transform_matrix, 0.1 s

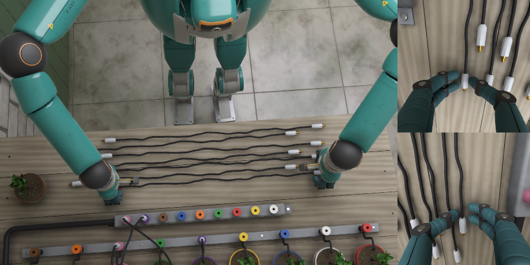R 516 -298 17, -1 1 -100, 100 -1 -1, 15, tips 0 -17 145, 12 15 146, -12 15 146. L 518 279 24, 0 1 -100, -100 1 0, 16, tips 0 17 146, 12 -16 146, -12 -16 147. Base. Camera 707 -79 1221, -27 2 -96, 8 100 0
right matrix: 0.006 1.000 -0.006 0.516 1.000 -0.006 0.008 -0.298 0.008 -0.006 -1.000 0.017; gripper: 0.015; thumb: 0.000 -0.017 0.145; index: 0.012 0.015 0.146; middle: -0.012 0.015 0.146
left matrix: -0.006 -1.000 0.003 0.518 -1.000 0.006 0.011 0.279 -0.011 -0.003 -1.000 0.024; gripper: 0.016; thumb: 0.000 0.017 0.146; index: 0.012 -0.016 0.146; middle: -0.012 -0.016 0.147
base: 0.000 0.000 0.000

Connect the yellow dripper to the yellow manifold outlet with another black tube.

right matrix: 0.007 1.000 -0.009 0.515 1.000 -0.007 0.006 -0.316 0.006 -0.009 -1.000 0.013; gripper: 0.016; thumb: 0.000 -0.018 0.146; index: 0.012 0.016 0.147; middle: -0.012 0.016 0.146
left matrix: -0.006 -1.000 0.004 0.518 -1.000 0.006 0.011 0.279 -0.011 -0.004 -1.000 0.016; thumb: 0.000 0.018 0.146
